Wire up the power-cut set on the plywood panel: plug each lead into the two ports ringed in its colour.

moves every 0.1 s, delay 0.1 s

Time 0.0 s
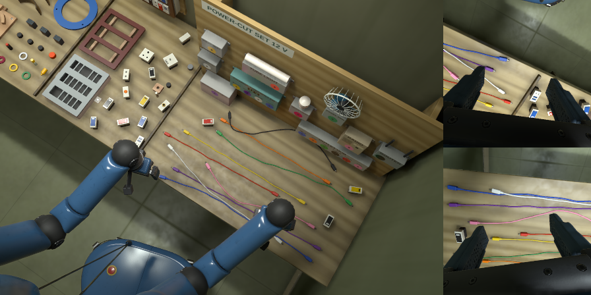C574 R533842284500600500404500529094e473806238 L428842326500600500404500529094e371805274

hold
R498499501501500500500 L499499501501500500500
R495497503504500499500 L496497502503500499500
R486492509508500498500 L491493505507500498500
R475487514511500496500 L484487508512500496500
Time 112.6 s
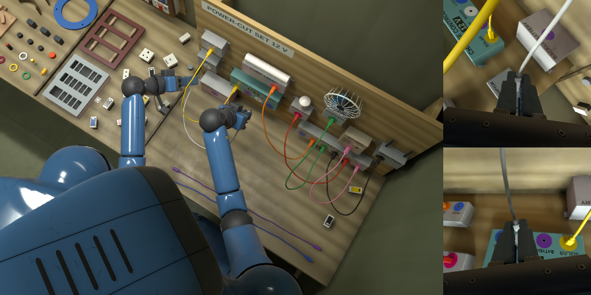C574 R517844377549579537419525553010e506808278 L473837407580549534441571539010e424819309

R501499502
R500499500
hold
hold
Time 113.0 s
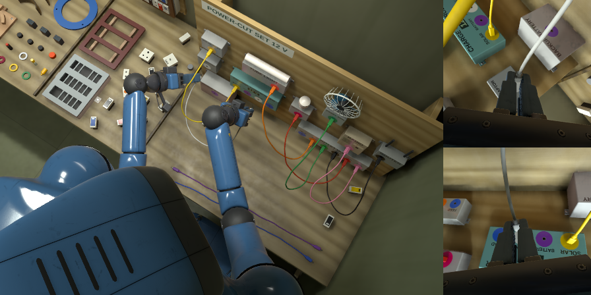C574 R518844379549579538419525553010e506808279 L474837408580549534440571538010e425818309

hold
hold
L499501499
hold
hold
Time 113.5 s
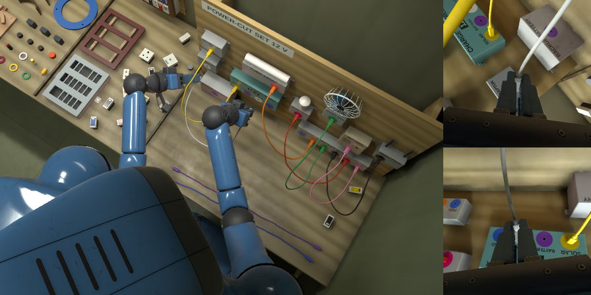C574 R518844379549579537419525553010e506808279 L474837408580549534440570538010e425818309

L500499500
hold
R502500503501500499500 L502499504
R505500508502499498500 L506499510500501500500
R508500512502499498500 L508499514
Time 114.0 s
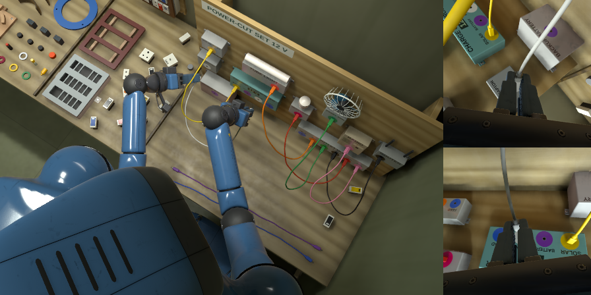C574 R519844379550578538419526553010e506807280 L474837409580549534440571538010e425818311

R508500513 L508499514
R507499511 L507500512
R506499510 L507500510
R506500509 L506499509
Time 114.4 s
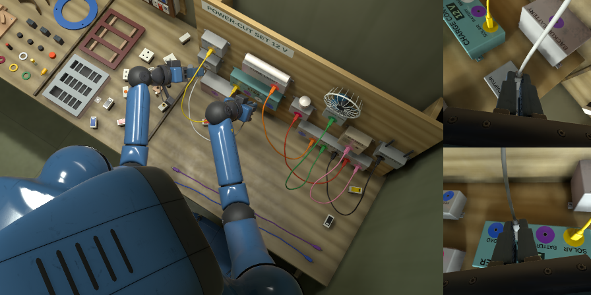C574 R522844385550577540419526553010e507805283 L478837415580549533441571539010e426817317

R506499509 L506499509
R507499510 L506499510
R509499514 L508499514
R511499517 L510499518
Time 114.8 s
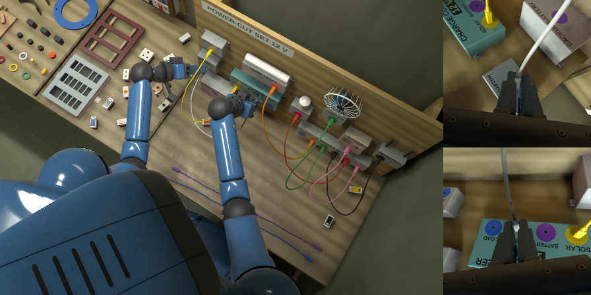C574 R523844386550578539419526552010e507803286 L479837417580550532441571539010e426816319

R512500520 L512499520
R512500519 L511499519
L511499519
R508500514 L507499513
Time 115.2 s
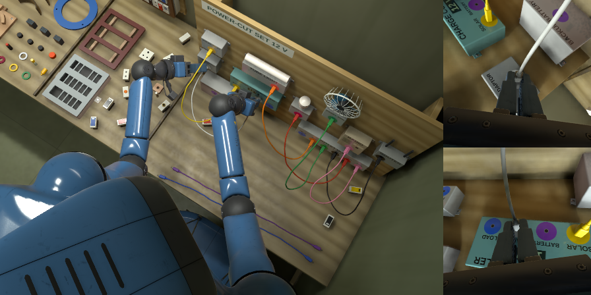C574 R524844387550579537419527552010e507801289 L480837418580551531441571538010e427815322

R501500503 L500499502
R499500498 L498499497
R500500497 L499499497
hold
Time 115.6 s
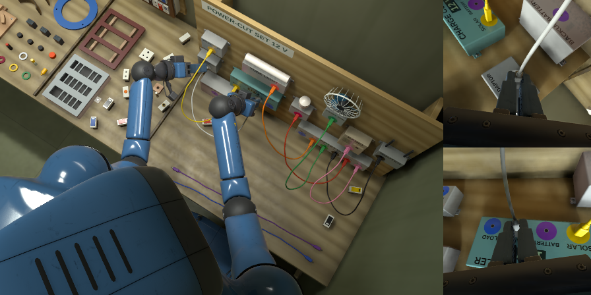C574 R524844387550577539419526553010e507804285 L480837418580550532441571539010e426816319

hold
R501500500500500499500
R500500499500500499514 L500499499500500500518
hold
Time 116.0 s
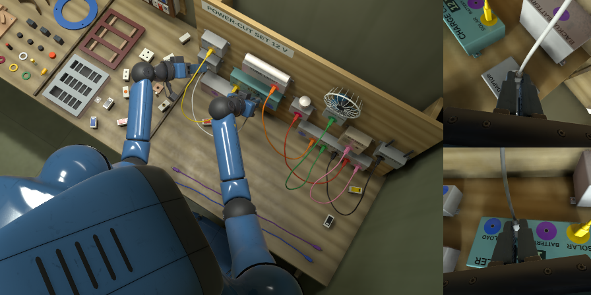C574 R524844387550577540419526552010e507804285 L480837418580549533441570539010e426816319

hold
hold
hold
R500499500
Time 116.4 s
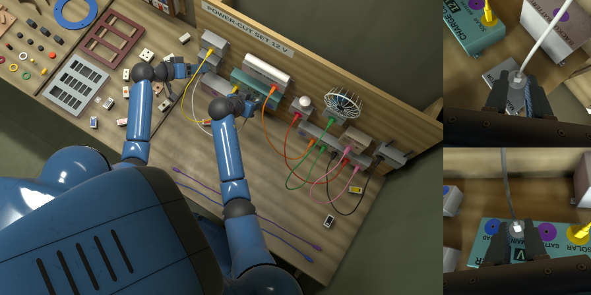C574 R524844387551576540419526552024e507804285 L479837417580549533441570539028e426816318

R500499500 L499499500
R497494497 L494496498
R493489494 L489493495500499500500
R492487492501502500500 L486491493498495502500
